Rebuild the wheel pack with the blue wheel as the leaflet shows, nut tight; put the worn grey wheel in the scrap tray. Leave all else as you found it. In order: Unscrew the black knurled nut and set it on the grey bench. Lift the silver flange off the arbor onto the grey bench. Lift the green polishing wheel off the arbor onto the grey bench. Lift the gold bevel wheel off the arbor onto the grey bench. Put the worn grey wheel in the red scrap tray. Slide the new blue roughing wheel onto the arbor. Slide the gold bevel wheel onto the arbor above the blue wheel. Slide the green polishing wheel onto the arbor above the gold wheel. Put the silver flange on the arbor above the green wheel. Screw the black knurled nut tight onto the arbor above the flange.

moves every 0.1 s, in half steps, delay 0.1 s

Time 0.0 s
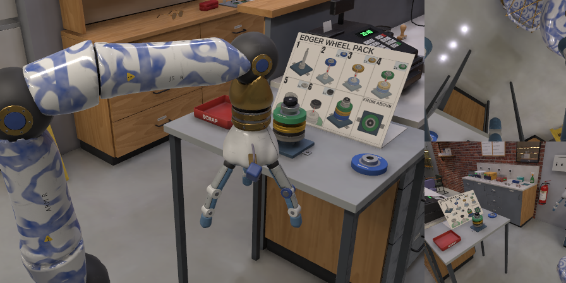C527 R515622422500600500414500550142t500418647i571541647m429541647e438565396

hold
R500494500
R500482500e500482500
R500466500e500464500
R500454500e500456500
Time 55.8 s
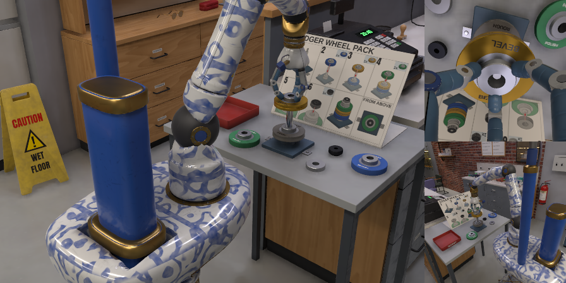C527 R556640596500600500449500586038t500474646i525514646m476513645e521552528

R482438549
R470474581
R465510599
R467548597
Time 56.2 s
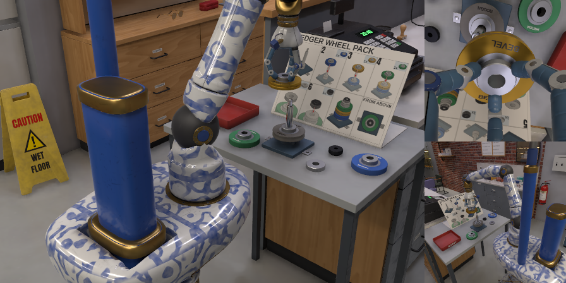C527 R551631609500600500449500586038t500474646i525514646m476513645e521553532

R469576585
R475598565
R481608547e531546550
R487614530
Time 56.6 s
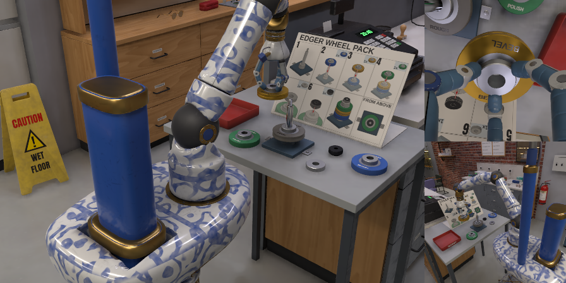C527 R545648626500600499449501586038t500474646i525515646m476513645e528562548

R493612519
R495600510
R497582503
R500554500
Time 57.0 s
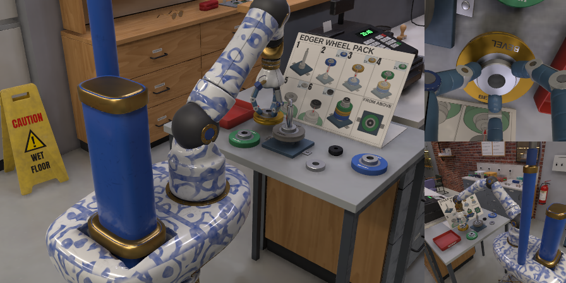C527 R543672630500600499449501586038t500474646i525514646m476513645e534572557

R500532497
R500514497
hold
hold
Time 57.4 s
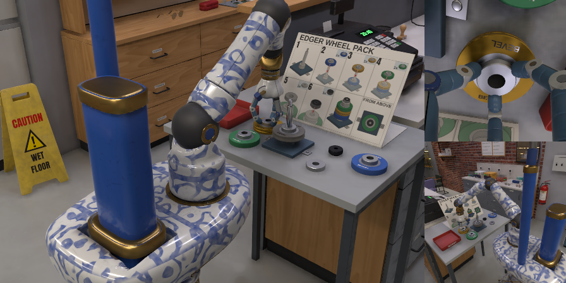C527 R543678630500600500449500586038t500474646i525514646m476513645e535575559

R500500500t500508497i489493496m510495496
R500498500t500499500i499500500m501500500
R500494500i501500500m499500500
R500486500t500499500i501501500m499501500
R500472500t500499500i501501500m499501500
R500458497t500498500i502501500m498501500
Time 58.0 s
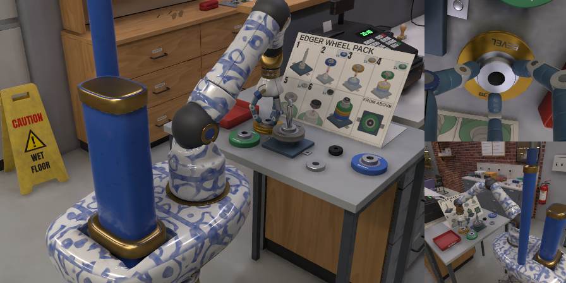C527 R543676630500600500449500586042t500472646i526515646m475514646e535575559

R502432496t500493500i504502500m495503500
R503406492i504502500
R507388478t500495500
R513380464m498502501
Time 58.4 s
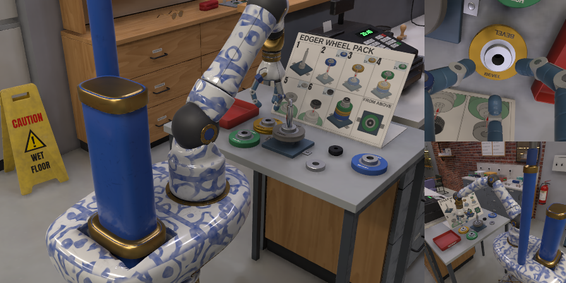C527 R544660628500600500449500586052t500466646i530517646m470517646e532569554

R520386444
R528402424
R535432401i501500500e473456419
R540464392
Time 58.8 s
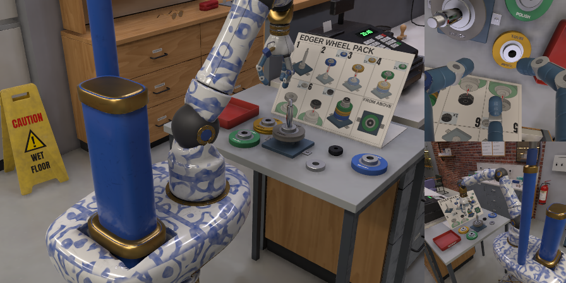C527 R549637615501600501449500586055t500464646i531518646m469518647e526557541

R535506404
R525544429
R515584463
R506612486
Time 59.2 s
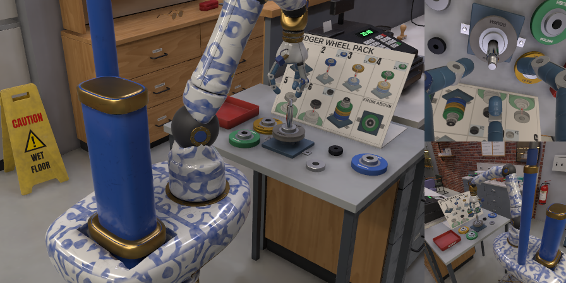C527 R556641597500600501449500586056t500464646i531518646m469518647e521552528

R501616499
R500600500
R500570500
R500542500t500502501i498499501m503498500
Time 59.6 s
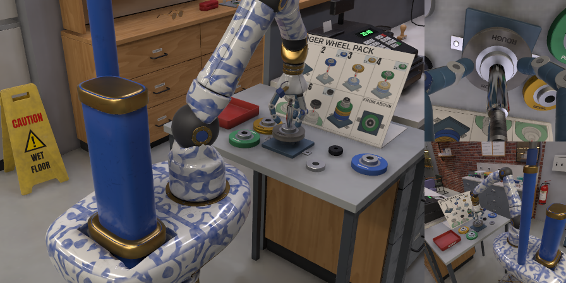C527 R556664596500600500449500586056t500464646i532518646m469518647e530557532

R499520499t500507501i493496501m504497500
Rt500504500i495497500m504497500
Rt500506500i495497500m505497500
Rt500504500i495497500m505497500
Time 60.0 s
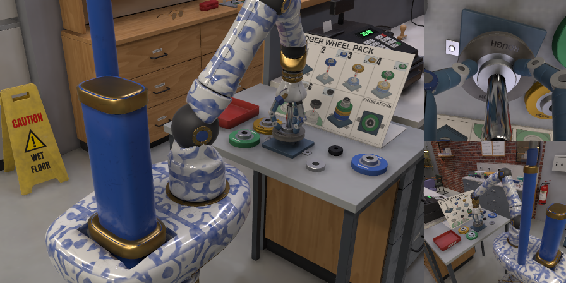C527 R556668596500600500449500586047t500469647i528516647m472516647e532559534

Rt500503499i496498499m503498499
Rt500508497i487493495m511494495
Rt500511495i484491493m515492493
Rt500511496i483490493m516491493
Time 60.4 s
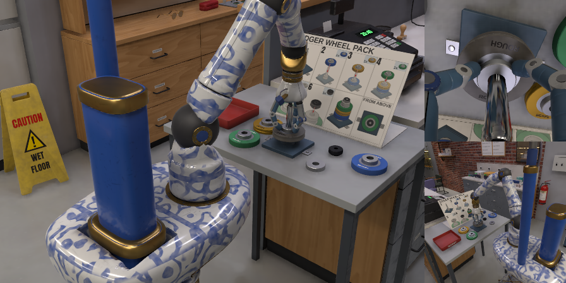C527 R556668596500600500449500586040t500473646i525514646m475514646e532559534

Rt500513495i480489491m518490492
Rt500514494i479488490m520489491
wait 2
R500482500m519490491
R500464500
R500440500
R500422500
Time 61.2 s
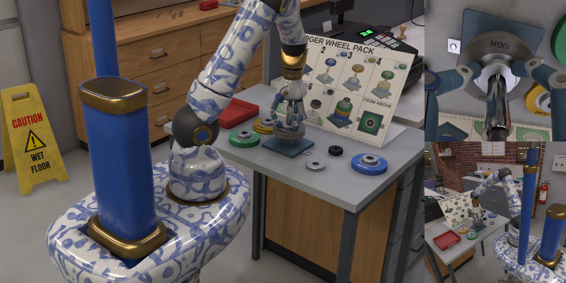C527 R556665596500600500449500586038t500474645i525514646m476514646e530557533

R500412500
R500406500
R500406500
R497412503e479488486
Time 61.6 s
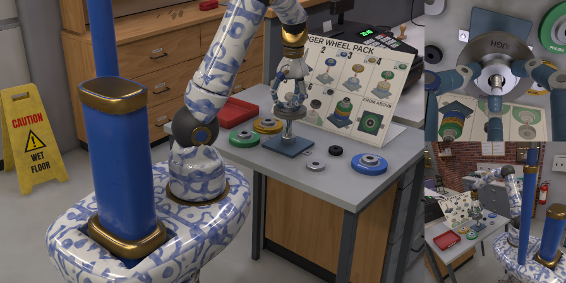C527 R556647596500600500449500586038t500474645i525514646m476514646e523552529

R482432522
R465458545
R447480572
R433494587
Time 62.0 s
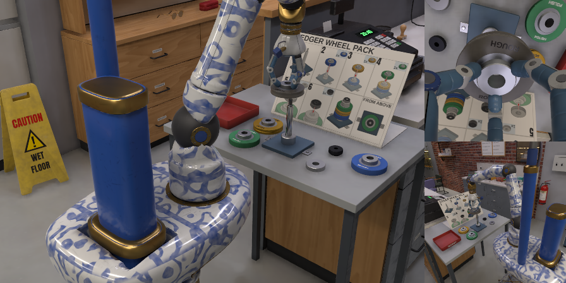C527 R552633601500600500449500586038t500474645i525514646m476514646e520551529

R427508593
R426516594
R427522593
R427528593
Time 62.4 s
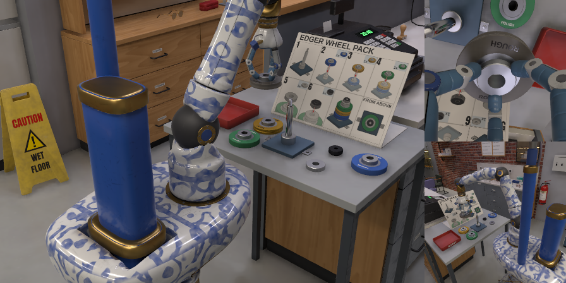C527 R537634620500600499449501586038t500474645i525514646m476514646e522556542

R427536593
R430542590
R435550586
R439560579
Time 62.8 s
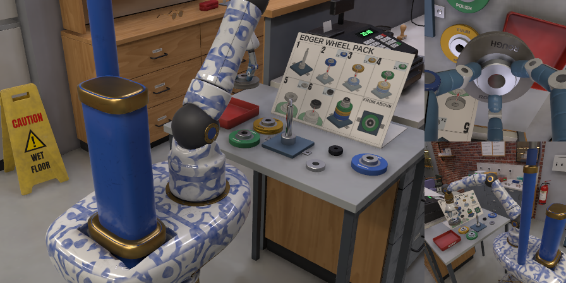C527 R523641637500600499449501586038t500474645i525514646m476514646e521566560

R448570565
R462574550
R477564529
R491548514
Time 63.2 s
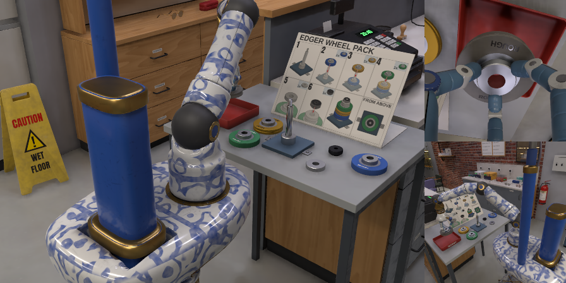C527 R510655653500600499449501586038t500474645i525514646m476514646e517578575

R498524504
hold
R501498499
hold
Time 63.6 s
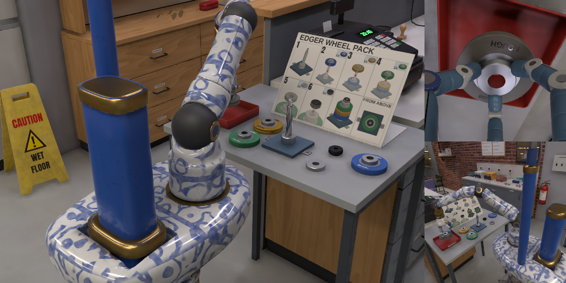C527 R508664656500600499449500586038t500474645i525514646m476514646e516582577

R501498499
R500510500e508506500
R500526500
R501544499
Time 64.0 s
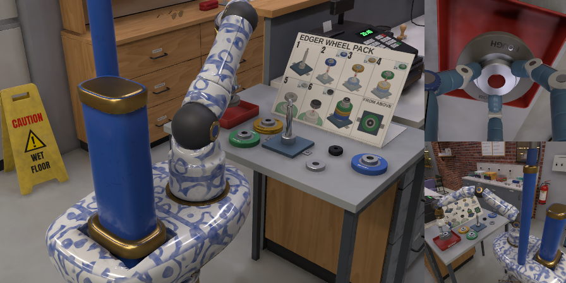C527 R508665656500600500449500586038t500474645i525514646m476514646e517582577

R500552497
R500540500
R500524500
R500510500
